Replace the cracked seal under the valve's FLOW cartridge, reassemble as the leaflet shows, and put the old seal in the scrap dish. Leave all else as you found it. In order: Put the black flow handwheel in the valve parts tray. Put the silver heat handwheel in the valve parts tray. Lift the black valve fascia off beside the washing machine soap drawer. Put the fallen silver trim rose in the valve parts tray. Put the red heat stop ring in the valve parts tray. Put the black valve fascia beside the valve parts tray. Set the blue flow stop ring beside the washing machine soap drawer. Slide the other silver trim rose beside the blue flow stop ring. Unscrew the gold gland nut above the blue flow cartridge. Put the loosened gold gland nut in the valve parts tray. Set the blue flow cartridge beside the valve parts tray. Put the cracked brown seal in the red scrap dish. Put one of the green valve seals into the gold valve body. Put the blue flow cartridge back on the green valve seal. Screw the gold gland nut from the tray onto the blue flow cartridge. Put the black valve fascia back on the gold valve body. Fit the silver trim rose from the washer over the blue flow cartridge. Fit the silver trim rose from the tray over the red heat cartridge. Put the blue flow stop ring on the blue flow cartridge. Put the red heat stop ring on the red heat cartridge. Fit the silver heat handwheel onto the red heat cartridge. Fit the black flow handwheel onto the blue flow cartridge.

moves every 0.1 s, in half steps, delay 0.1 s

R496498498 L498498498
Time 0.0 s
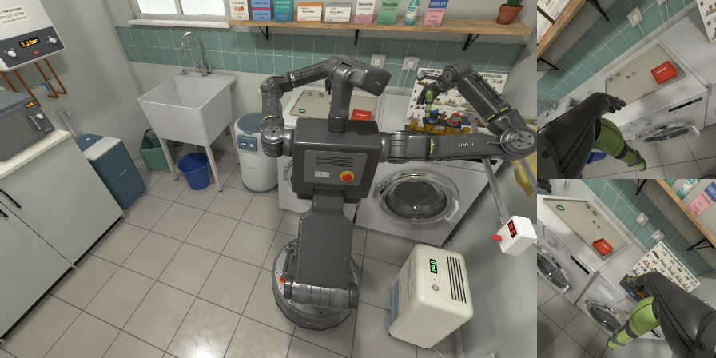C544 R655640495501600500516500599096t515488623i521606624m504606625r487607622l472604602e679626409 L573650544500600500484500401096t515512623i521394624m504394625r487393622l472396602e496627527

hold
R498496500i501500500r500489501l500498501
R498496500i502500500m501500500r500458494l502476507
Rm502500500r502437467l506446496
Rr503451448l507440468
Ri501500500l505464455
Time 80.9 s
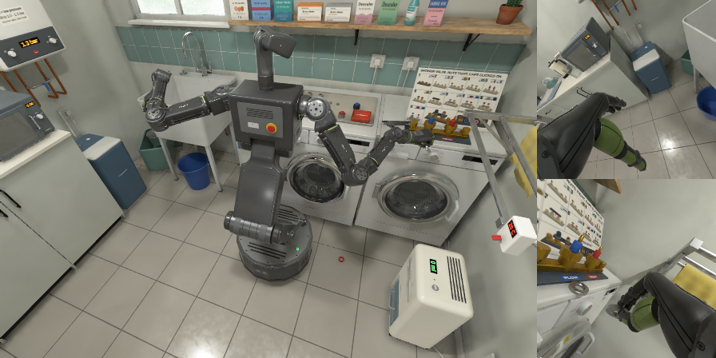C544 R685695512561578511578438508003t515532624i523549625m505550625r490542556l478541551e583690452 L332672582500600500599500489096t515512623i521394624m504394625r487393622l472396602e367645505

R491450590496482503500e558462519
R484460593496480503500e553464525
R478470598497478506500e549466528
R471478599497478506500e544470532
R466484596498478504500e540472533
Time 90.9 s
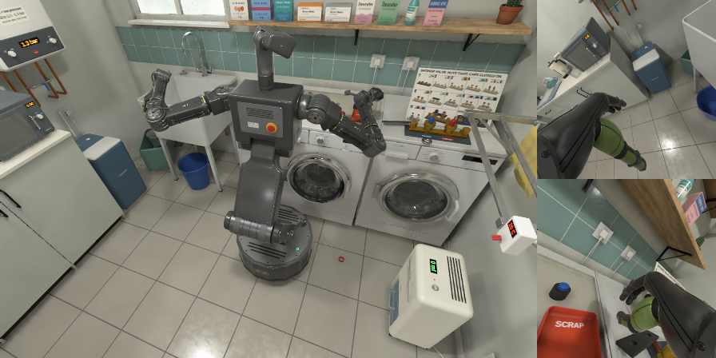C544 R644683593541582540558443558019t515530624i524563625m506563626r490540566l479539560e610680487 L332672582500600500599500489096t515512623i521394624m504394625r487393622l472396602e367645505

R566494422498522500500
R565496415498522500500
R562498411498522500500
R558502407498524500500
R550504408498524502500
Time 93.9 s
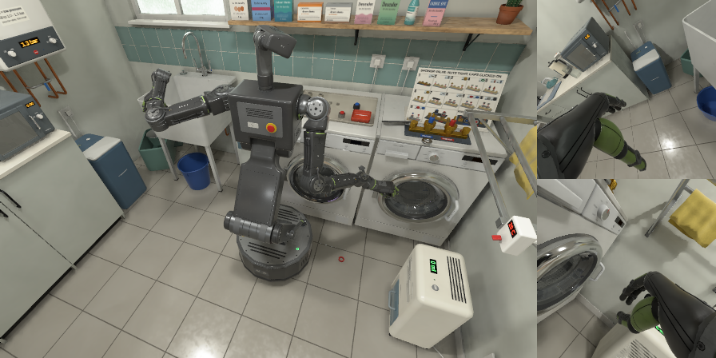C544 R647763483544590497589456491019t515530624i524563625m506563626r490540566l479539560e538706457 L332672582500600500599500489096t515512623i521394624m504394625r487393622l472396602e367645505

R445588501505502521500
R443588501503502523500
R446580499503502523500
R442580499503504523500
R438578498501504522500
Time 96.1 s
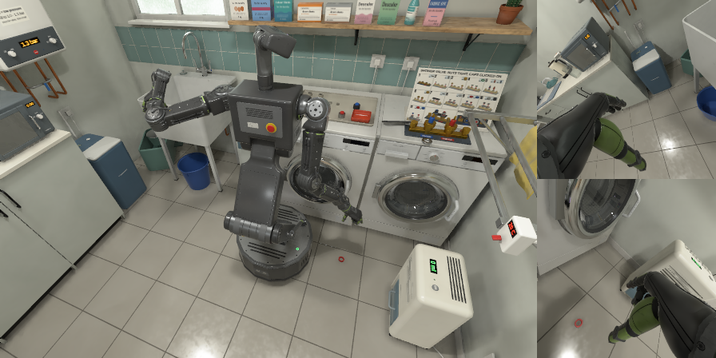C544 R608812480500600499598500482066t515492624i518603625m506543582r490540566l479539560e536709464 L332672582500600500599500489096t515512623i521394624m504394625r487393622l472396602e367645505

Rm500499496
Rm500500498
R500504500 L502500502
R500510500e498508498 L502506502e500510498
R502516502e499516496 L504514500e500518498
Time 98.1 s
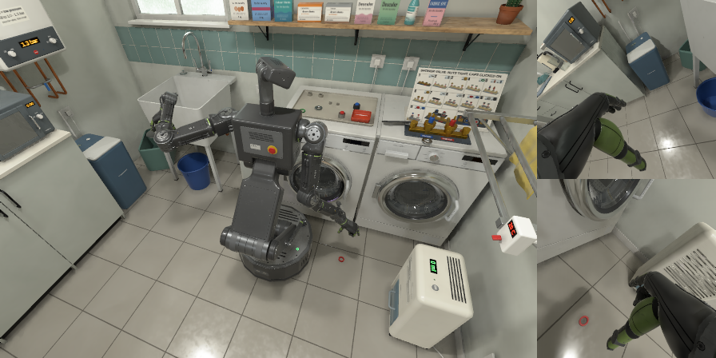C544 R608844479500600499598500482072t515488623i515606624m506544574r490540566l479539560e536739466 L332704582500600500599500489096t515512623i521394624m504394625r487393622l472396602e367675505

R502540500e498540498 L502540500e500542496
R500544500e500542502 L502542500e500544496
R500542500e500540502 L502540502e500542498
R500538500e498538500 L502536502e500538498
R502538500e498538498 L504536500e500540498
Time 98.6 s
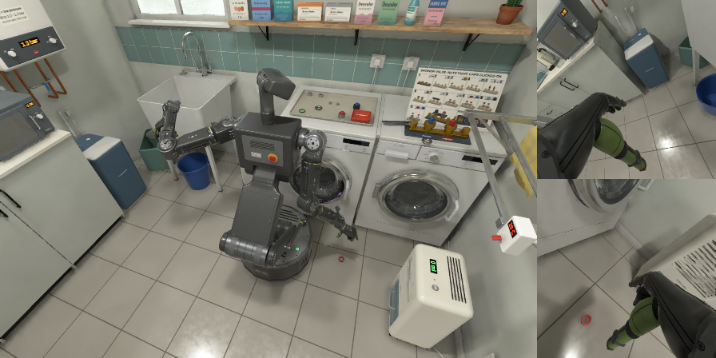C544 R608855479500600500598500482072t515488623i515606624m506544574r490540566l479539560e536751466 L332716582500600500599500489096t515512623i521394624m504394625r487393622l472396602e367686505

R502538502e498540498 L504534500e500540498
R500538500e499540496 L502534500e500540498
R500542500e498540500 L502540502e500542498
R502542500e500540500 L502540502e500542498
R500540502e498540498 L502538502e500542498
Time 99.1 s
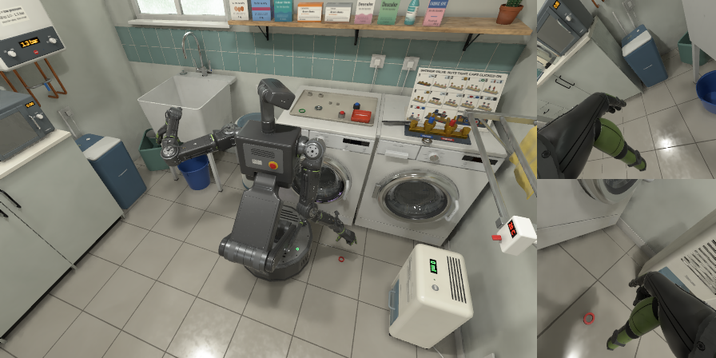C544 R608866479500600499598500482072t515488623i515606624m506544574r490540566l479539560e536762466 L332726582500600500599500489096t515512623i521394624m504394625r487393622l472396602e367697505

R500542500e498540500 L502538500e500542496
R500542500e498540500 L502538500e500542496
R502542500e500542500 L502540500e500544496
R500540500e499540496 L502538502e500542498
R500540500e498540498 L502538502e500542498
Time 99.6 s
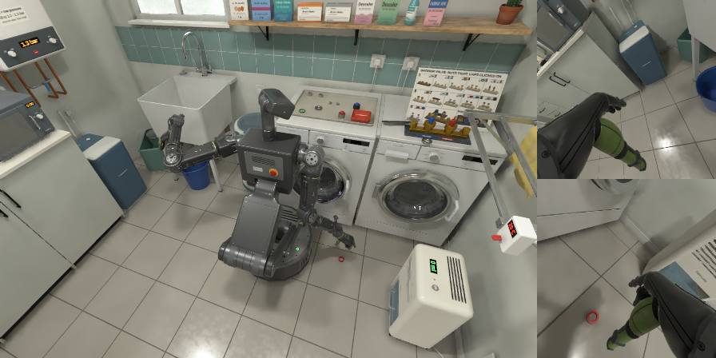C544 R608878480500600499598500482072t515488623i515606624m506544574r490540566l479539560e536773466 L332738582500600500599500489096t515512623i521394624m504394625r487393622l472396602e367709505

R500540500e498540500 L502540500e500542496
R500542500e500540500 L502540500e502542496
R502540500e500540500 L502538500e500542498
R502538500e498540500 L502536500e500540498
R500538500e498538498 L502534502e500540498
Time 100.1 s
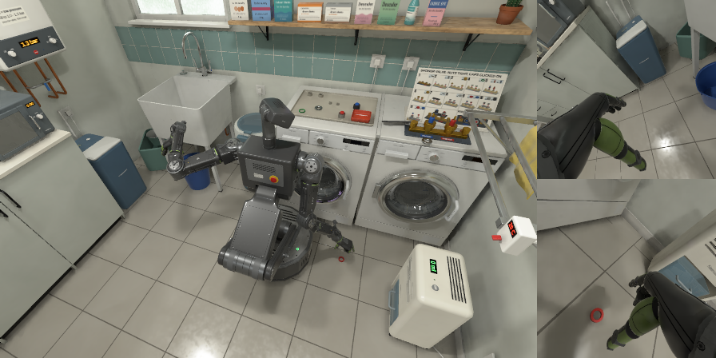C544 R608890480500600500598500482072t515488623i515606624m506544574r490540566l479539560e536787466 L332751582500600500599500489096t515512623i521394624m504394625r487393622l472396602e367722505

R500540500e498538498 L502536502e500540498
R500540500e498540498 L502538500e500542498
R500540500e498540498 L502538500e500542496
R500540500e498540500 L502538500e500542496
R502540500e498540500 L502538502e500542498
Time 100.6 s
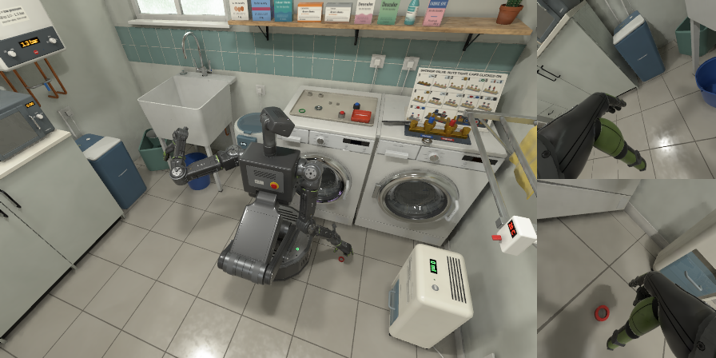C544 R608900479500600500598500482072t515488623i515606624m506544574r490540566l479539560e536796465 L332760582500600500599500489096t515512623i521394624m504394625r487393622l472396602e367731505

R500538502e499538496 L502536502e500540498
R500534500e497538492 L502532500e500540498
R500528500e495534489 L502526500e500538500
R500522500e497524494 L502520500e500528500
R500514500e498514498 L502512502e500516498
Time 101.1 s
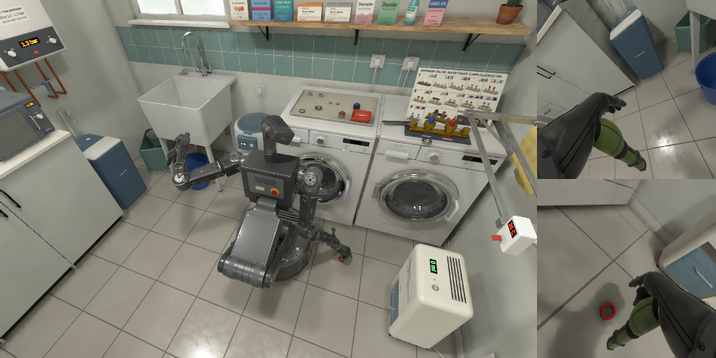C544 R608910480500600499598500482072t515488623i515606624m506544574r490540566l479539560e536806464 L332770582500600500599500489096t515512623i521394624m504394625r487393622l472396602e367742505

R500510500e500508500 L502506502e500508498
Re500504500 L502502500
hold
hold
hold
R500504500t500509502i500486502
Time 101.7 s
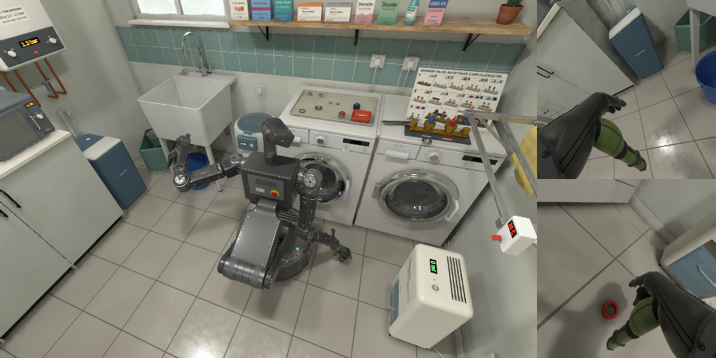C544 R608912480500600499598500482072t515488623i515606624m506544574r490540566l479539560e536809464 L332772582500600500599500489096t515512623i521394624m504394625r487393622l472396602e367745506

R498508502t500512502i500483500
R496512503502500500500t500513501i500486496
R496516503t500510497i500488485
R494518501t500509492i501489484
R494520503t500511485i501490489
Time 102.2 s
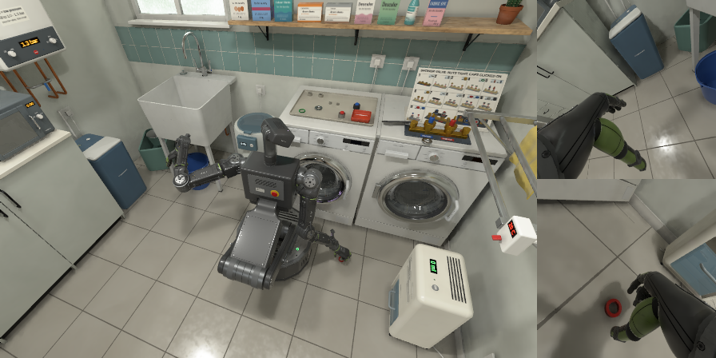C544 R607915480500600500598500482042t515505623i515581615m506544574r490540566l479539560e536810466 L332772582500600500599500489096t515512623i521394624m504394625r487393622l472396602e367745506

R493520505t501509485i502490496
R492522503t501511490i501489500
R492522503t501511496i501488500e510506517
R491520505t501510499i501495500e512504514
R496516503t501509499i501495499e508504515
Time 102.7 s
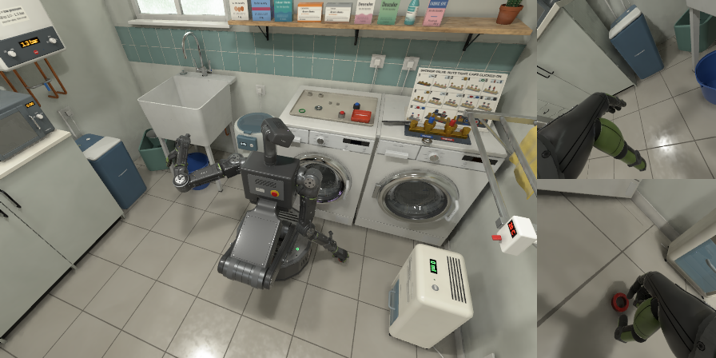C544 R605921481500600500598500482016t517522607i517564608m506544574r490540566l479539560e537812472 L332772582500600500599500489096t515512623i521394624m504394625r487393622l472396602e367745506

R496512501e504504515
R498506502t500504500i500499500e501502508
Rt500500499i501494498m500500499r500500499l500500499e500500502
R500500502500498500500t500501500i500499500m500500501r500500501l501500500
R500500500t500502500i500499500m500500501r500500501
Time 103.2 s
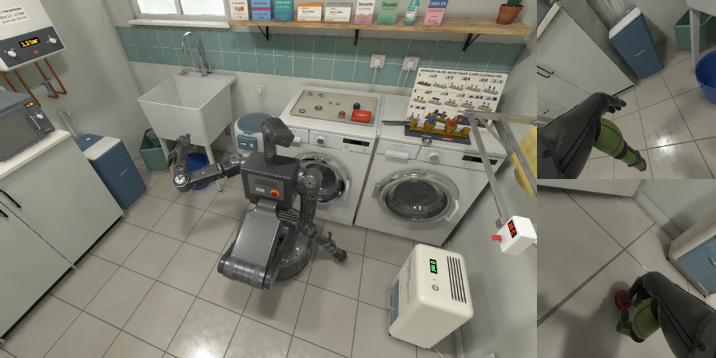C544 R604923481500600500598500482006t517530606i519559607m506544574r490540565l478539559e538813475 L332772582500600500599500489096t515512623i521394624m504394625r487393622l472396602e367744506

Rt501508497i501494497m500500498r500500499l500500499
Rt500502500i499501500m500500499r501500500l499500500
R502506500i499503501m500500501r500500501l500500501
R502512500r500500501l501500501
R502516500m500500501e521502507
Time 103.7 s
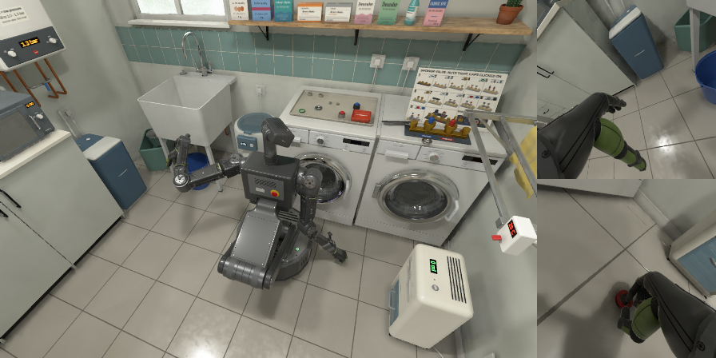C544 R604924481500600500598500483003t517533606i518560607m506543574r490540566l478539560e539813476 L332772582500600500599500489096t515512623i521394624m504394625r487393622l472396602e367744505

R502516500e526502503
R502514500
R498514502
hold
Ri499503503
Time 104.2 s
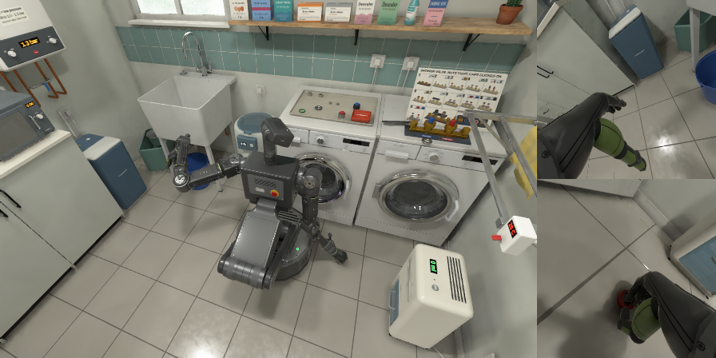C544 R605926481502600500598498482003t517533606i519559605m506543575r490540566l479539560e544813477 L332772582500600500599500489096t515512623i521394624m504394625r487393622l472396602e367744505

Ri499503504
Ri499504504
Ri499499503
R494506503i500498502
R494504503i500497502
R494504501i500496500
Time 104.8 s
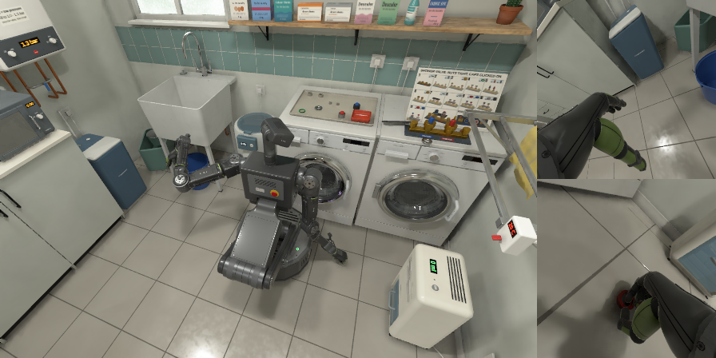C544 R605926481502600500598498482003t517533606i518558608m506543575r490540566l479539560e544813477 L332772582500600500599500489096t515512623i521394624m504394625r487393622l472396602e367744505

Ri501495500
Ri501495500
R496506501t500501500i500499500
Rt500503498i500498498m500500499r500500499l500500499
Rt500505498i500498498m500500497r500500497l500500497
R498500502
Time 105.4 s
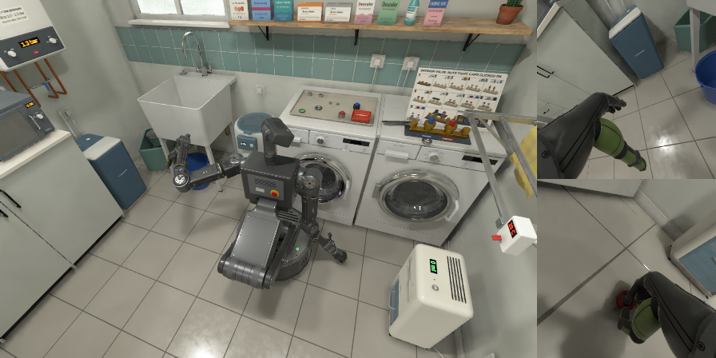C544 R605926481501600500598499482000t517533606i519554607m506543574r490540566l479539560e543813477 L332772582500600500599500489096t515512623i521394624m504394625r487393622l472396602e367744505

R500494500i500498500m500500497r500500497l500500497
R500490500t501503499m500500497r500500497e490496485
R500486500t501503499i501497499m500500497r500500497l501501498e491494479
R500484500t501504499i501497499m500500497r500500497l501501498
R500504502t500503502i500500502m500500505r500500505l500500504
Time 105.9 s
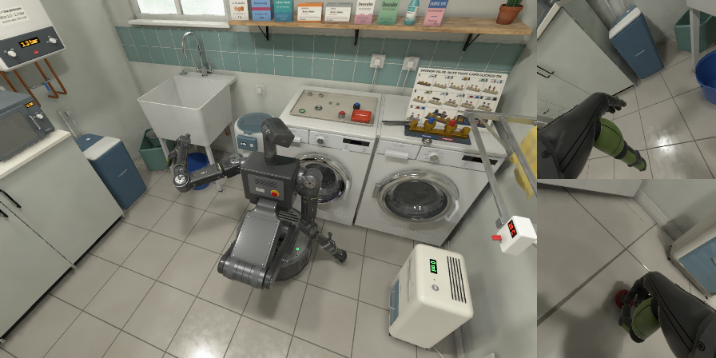C544 R605924481500600500598500483000t518538605i520551606m507543569r490540561l479540555e541813474 L332772582500600500599500489096t515512623i521394624m504394625r487393622l472396602e367745506

Rl500499505
Rt499503501
Rt500501499i500498499
Rt500504497i500495497m500500499r500500498l500500499
Rt501503498i501496497m500500498l500500498
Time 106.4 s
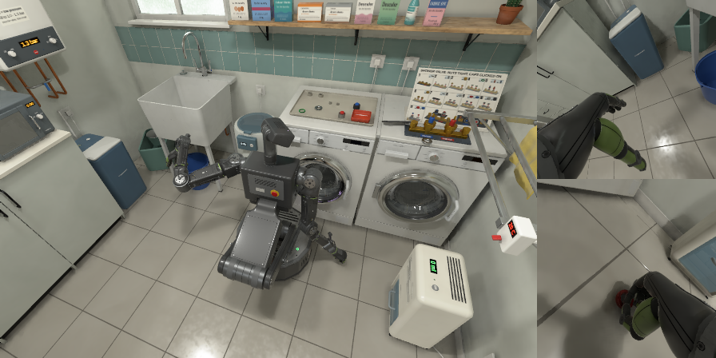C544 R605925481500600500598500483000t517540607i519552609m507543574r490540566l479539560e541813475 L332772582500600500599500489096t515512623i521394624m504394625r487393622l472396602e367744506

R500496500t499495501i499506500r500500499l500500499
R500492500t498484502i498519500m500500501r500500501l500500501
R500490500t499477501i497521500r500500502
R502490498t498482500i497519499
R508490499t499490500
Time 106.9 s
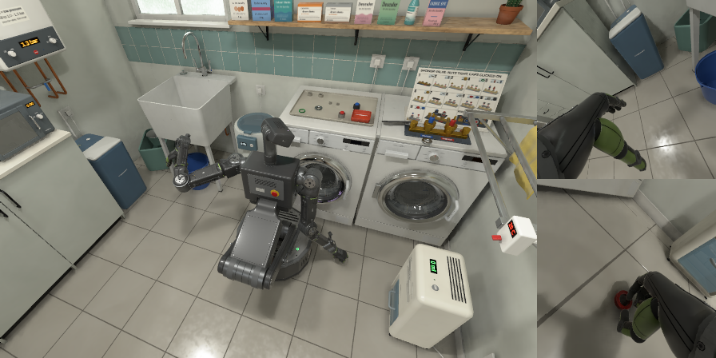C544 R605923481500600500598500483015t516525608i517568608m507543574r490540565l478539559e540812474 L332772582500600500599500489096t515512623i521394624m504394625r487393622l472396602e367744505

R516492500t500497499
R518498498
R516500498
R510500499
R504502500
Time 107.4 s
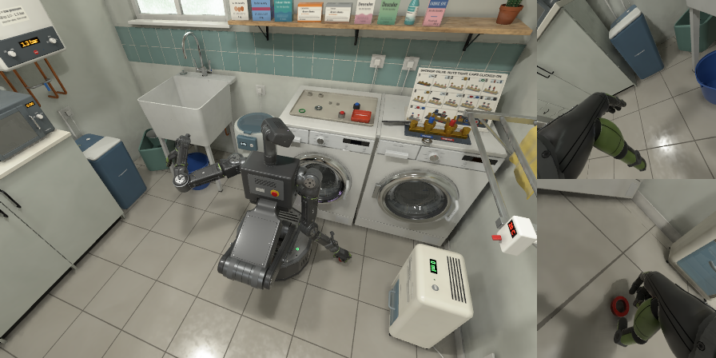C544 R608922481500600500598500483029t516516607i516578607m507543574r490540566l478539559e542812473 L332772582500600500599500489096t515512623i521394624m504394625r487393622l472396602e367744505

hold
hold
R498500500
hold
hold
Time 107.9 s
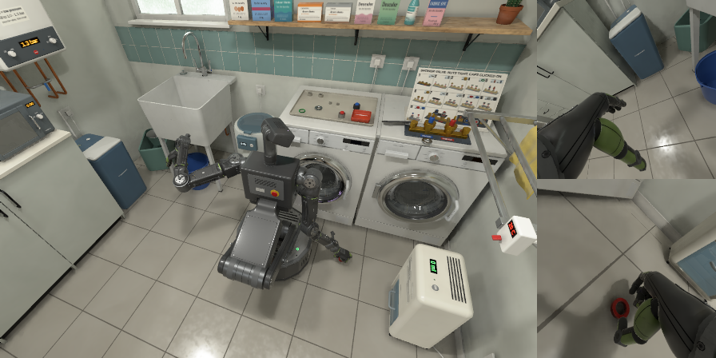C544 R609922481500600500598500483029t516516607i516578607m507543574r490540566l478539559e542812473 L332772582500600500599500489096t515512623i521394624m504394625r487393622l472396602e367744505

hold
R498500500
hold
R498500500
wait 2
R502512500
R502522502
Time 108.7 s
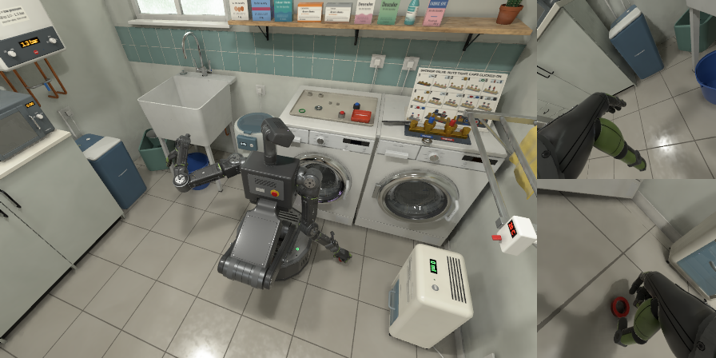C544 R608922481500600500598500483029t516516607i516578607m507543574r490540566l478539559e542812473 L332772582500600500599500489096t515512623i521394624m504394625r487393622l472396602e367744505

R501522504e528506518
R500518502e529502508
R502514500e523502507
R500510500
hold
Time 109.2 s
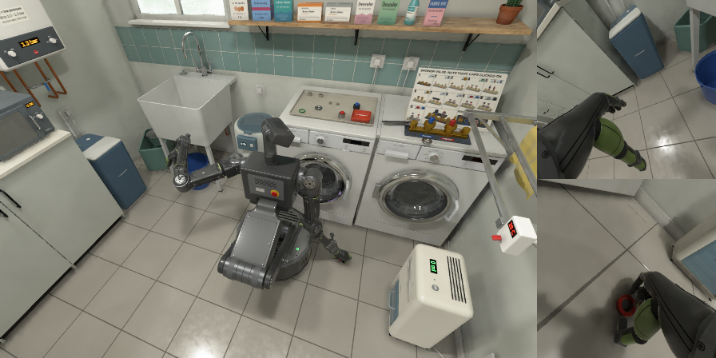C544 R608927481500600500598500482029t516516607i516578607m507543574r490540566l478539559e548813478 L332772582500600500599500489096t515512623i521394624m504394625r487393622l472396602e367745505

hold
hold
Rt501511500i501489501
R500500500t500502500i500498500
R500498500t501505499i501497499m500500497r500500497l501500498
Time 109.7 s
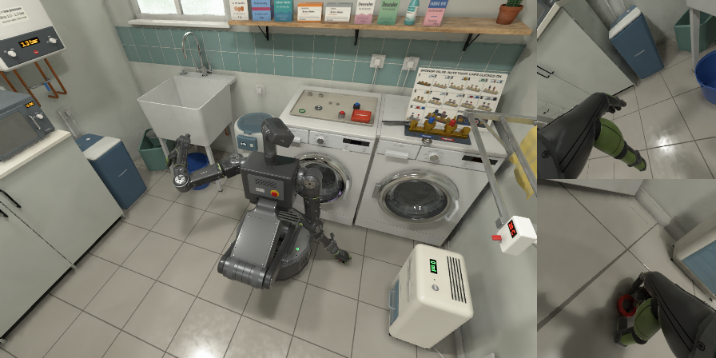C544 R609927481500600500598500482027t516517607i516576607m507543574r490540566l478539559e549813478 L332772582500600500599500489096t515512623i521394624m504394625r487393622l472396602e367745506

R498498500t501503499i501497499
Rm500500497r500500497l501500497
R500498500t500503499m500500497r500500497
Rt500504499i500496499m500500497r500500497l501500497
Rm500500497r500500497
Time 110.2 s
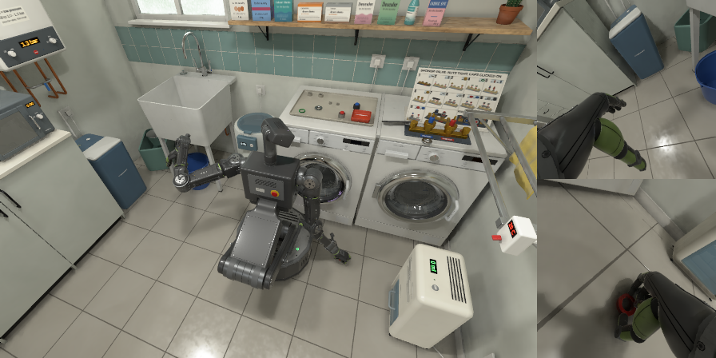C544 R608927481500600500598500482020t517522606i517572607m507543570r490540562l479539556e548813477 L332772582500600500599500489096t515512623i521394624m504394625r487393622l472396602e367745506

Rt500504499m500500497r500500497l500500498
R500498500m500500497l500500498
R500494500t500504499m500500497r499501498l500501498
R500490500i501495499e488496486
R500486498m500501498r500501498l500501499e488496480
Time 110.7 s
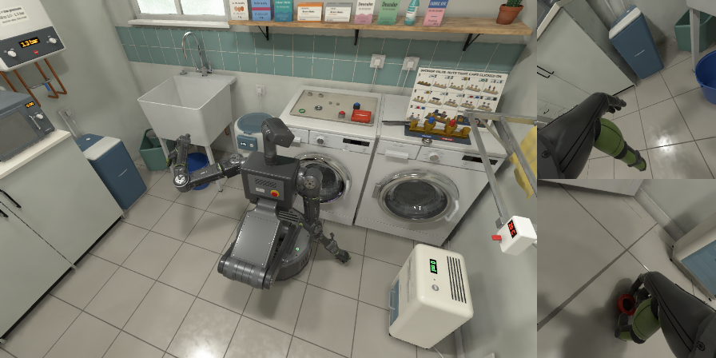C544 R608926481500600500598500482020t517523606i517572607m507544564r490540558l479540552e547813476 L332772582500600500599500489096t515512623i521394624m504394625r487393622l472396602e367745506

R500484498e484496480
R500484500
R500484500r499502499l500501499
R500484500
R500488500
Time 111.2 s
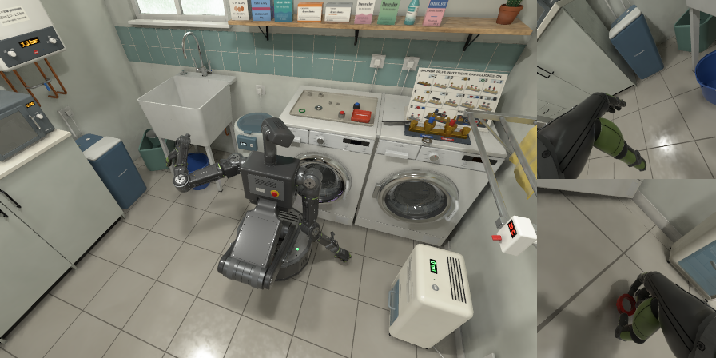C544 R609922481500600500598500483020t517523606i517572607m507545563r490541556l479541551e544812472 L332772582500600500599500489096t515512623i521394624m504394625r487393622l472396602e367745506

R500494500
hold
hold
hold
R500496500 L502494500
R500484500e500486500 L502482500e500486498
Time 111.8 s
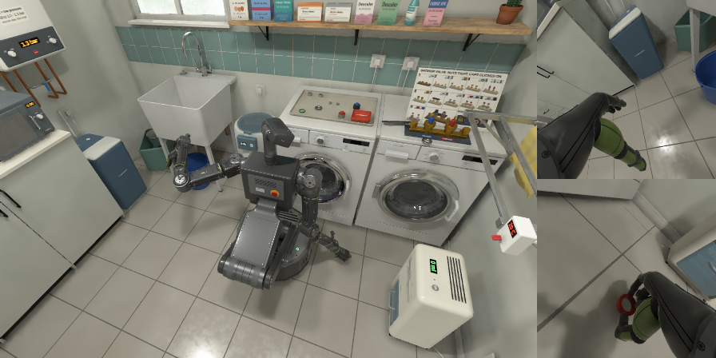C544 R608921481500600500598500483020t516523606i517572607m507545563r490542556l478541551e542811470 L332772582500600500599500489096t515512623i521394624m504394625r487393622l472396602e367745506

R500470500e501470504 L502468502e500470498
R502456502e500458500 L502454502e500458498
R500448502e495454489 L502446500e500456498
R500448500e494454487 L502446500e500456498
R500456498e497458496 L502454502e500458498
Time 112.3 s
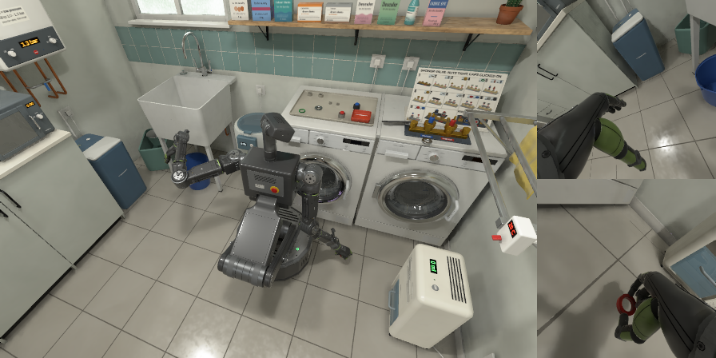C544 R608911481500600500598500483020t516523606i517572607m507545563r490542556l478541551e542803469 L332763582500600500599500489096t515512623i521394624m504394625r487393622l472396602e367736506

R500460498e500460500 L502458502e500460498
R500462500e502460502 L502460500e502460496
R502460502e500460500 L502458500e502460496
R502462500e500462502 L502460500e500462496
R500470500e505464511 L502470500e503466494
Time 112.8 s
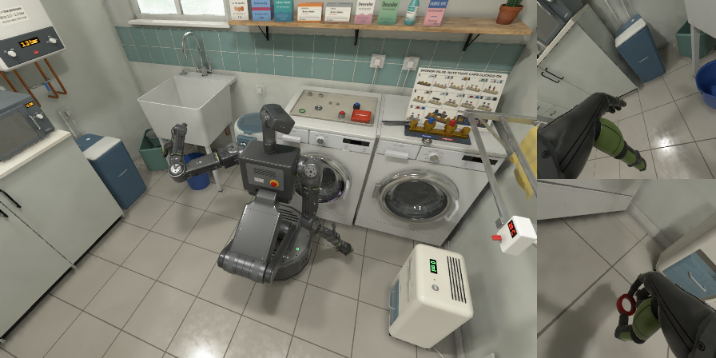C544 R608900481500600500598500483020t516523606i517572607m507545563r490542556l478541551e541791468 L332751582500600500599500489096t515512623i521394624m504394625r487393622l472396602e367724506

Re506478513 L502486500e503480494
hold
hold
hold
hold
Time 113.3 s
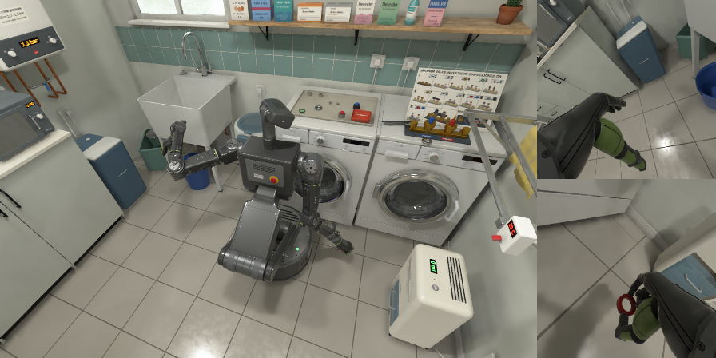C544 R608896481500600500598500483020t516523606i517572607m507545563r490542556l478541551e542787470 L332747582500600500599500489096t515512623i521394624m504394625r487393622l472396602e367720505

R500498500 L502496502
R500496500 L502494502
R500490500e500490500 L502486500e500490498
R500480500e500480502 L502478500e500480496
R502472500e500470502 L502470502e500472496
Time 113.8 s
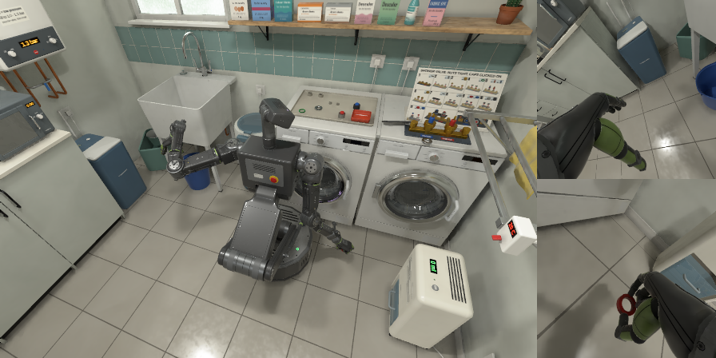C544 R608894481500600500598500483020t516523606i517572607m507545563r490542556l478541551e542786470 L332745582500600500599500489096t515512623i521394624m504394625r487393622l472396602e367719506

R502466500e500464500 L502464502e500466498
R502458500e499460496 L502456500e500460498
R500452500e495456489 L502450500e500458498
R500448500e492454487 L502446500e500458500
R500454500e495458493 L502452502e500460498
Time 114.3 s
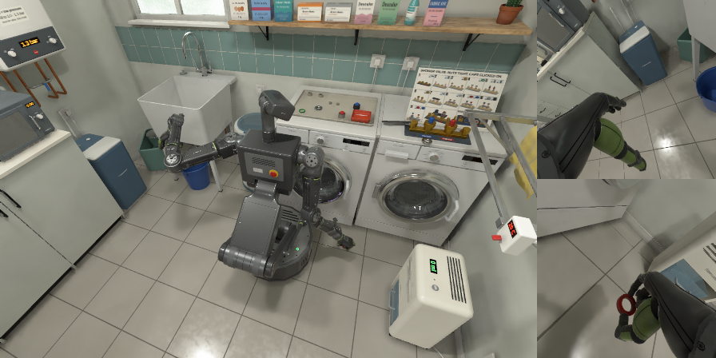C544 R609881481500600500598500483020t516523606i517572607m507545563r490542556l478541551e541773468 L332733582500600500599500489096t515512623i521394624m504394625r487393622l472396602e367706506

R500460500e498460498 L502458502e500462498
R500462500e500460500 L502460500e500462496
R502458500e500458500 L502458500e500460496
R502458500e500458500 L502456500e500460496
R502460502e500460502 L502458502e500460496
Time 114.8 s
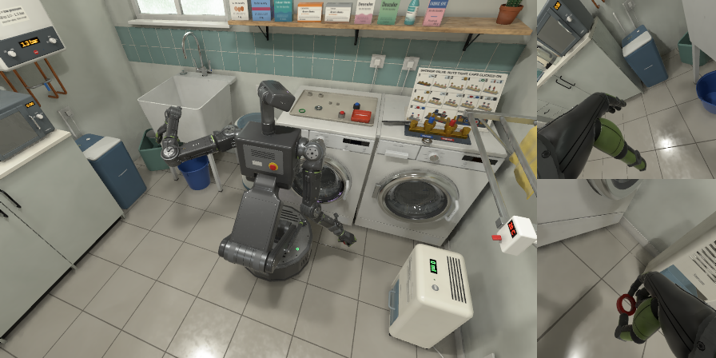C544 R608871481500600500598500483020t516523606i517572607m507545563r490542556l478541551e541764468 L332723582500600500599500489096t515512623i521394624m504394625r487393622l472396602e367697506

R500460500e500460498 L504458502e500460498
R500460500e500460498 L504458500e500462498
R500458500e498458498 L502456500e500460498
R502460500e500460500 L502458500e500460496
R500462500e500460502 L502458502e500460496
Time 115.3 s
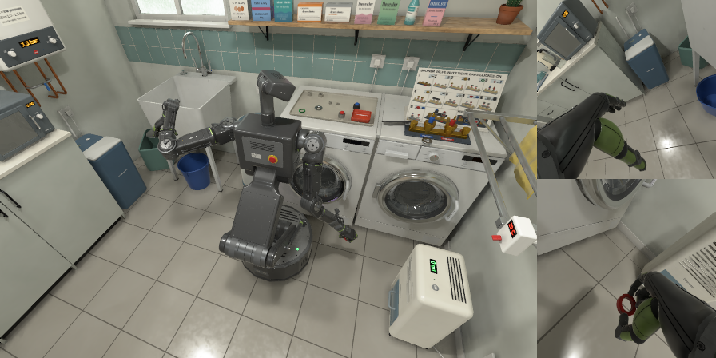C544 R608860481500600500598500483020t516523606i517572607m507545563r490542556l478541551e541753468 L332711582500600500599500489096t515512623i521394624m504394625r487393622l472396602e367686506

R502460500e500460500 L502458502e500460498
R500460500e498460500 L502458500e500460498
R500458500e498458498 L502456500e500460498
R500460502e500460500 L502458500e500462496
R502460500e500460500 L502458502e500460498
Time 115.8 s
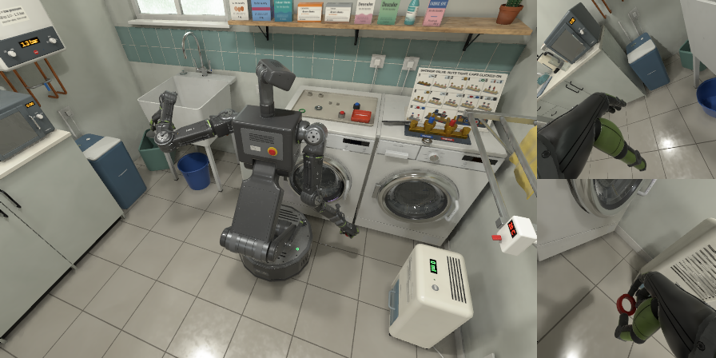C544 R608848481500600500598500483020t516523606i517572607m507545563r490542556l478541551e541739468 L332699582500600500599500489096t515512623i521394624m504394625r487393622l472396602e367673506

R502458500e500460498 L504456502e500460498
R502458500t501504500i500495498e498458498 L504456500e500460498
R500460500e500460500 L502458500e500460496
R500460500e500458500 L502458500e500460498
R502458500e500458500 L502456502e500458498
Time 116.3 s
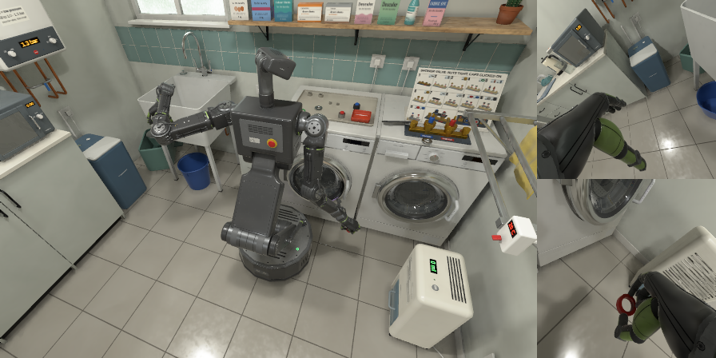C544 R608836481500600500598500483021t517522607i517571607m507545563r490542556l478541551e541728468 L332688582500600500599500489096t515512623i521394624m504394625r487393622l472396602e367661506

R502460500e500458500 L502458502e500460498
R500462502e500460500 L504458500e500462496
R500460500e500460500 L504458500e500460496
R502460500e500460502 L502460500e500460496
R502466500e503462506 L502464502e502462496
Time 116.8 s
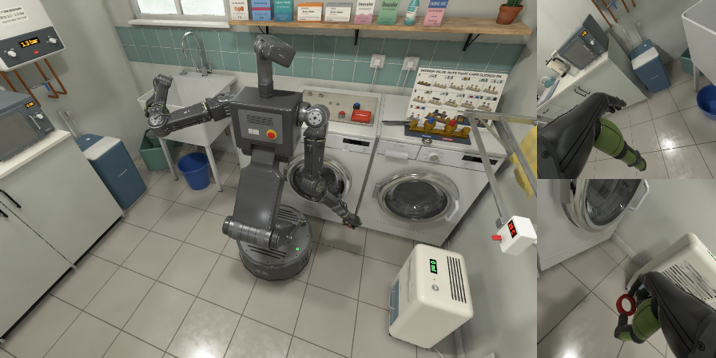C544 R608826481500600500598500483021t517522607i517571607m507545563r490542556l478541551e541719469 L332678582500600500599500489096t515512623i521394624m504394625r487393622l472396602e367652506

R500474500e505466511 L502470502e502466496
R502480500e503476506 L504478500e502476496
R502488502e500488502 L504486500
L502494500
R500500500
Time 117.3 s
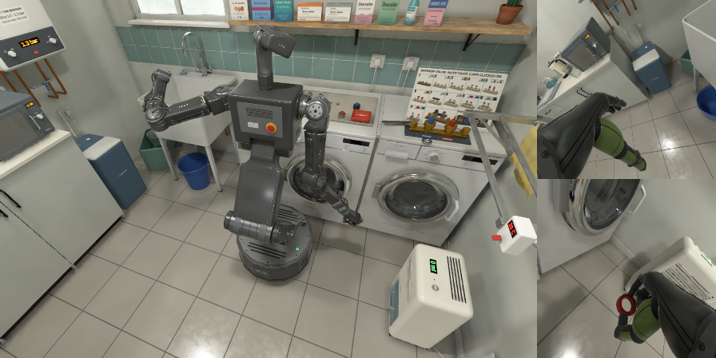C544 R608821481500600500598500483021t517522607i517571607m507545563r490542556l478541551e542711471 L332672582500600500599500489096t515512623i521394624m504394625r487393622l472396602e367645505

hold
hold
R508488499502498498500
R514476498506496497500
R525460493509492493500
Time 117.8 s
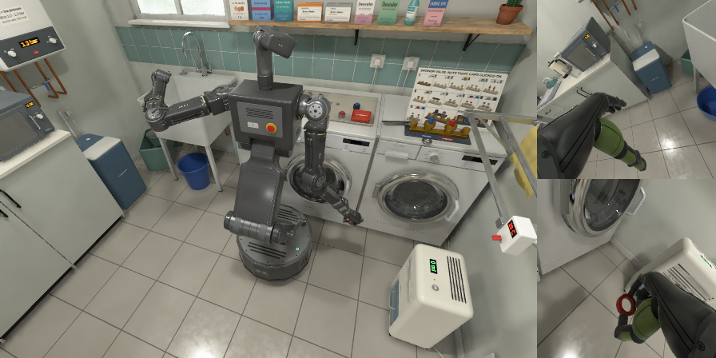C544 R609819481501600502599499484021t517522607i517571607m507545563r490542556l478541551e542711470 L332672582500600500599500489096t515512623i521394624m504394625r487393622l472396602e367645505

R538444489510488485500
R550428484509488479500
R559418483507488477500
R563416484503490474500
R561420483501492474500
